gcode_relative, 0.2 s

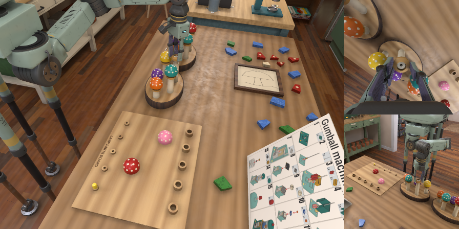R 668 283 179, 1 1 -100, 66 -75 0, 40. Base. Camera 759 -581 689, -7 70 -71, 99 15 5

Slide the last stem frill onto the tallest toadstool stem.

G91 G1 X0.0 Y0.1 Z-4.1 A0.0 B0.0 C0.0 S32.5
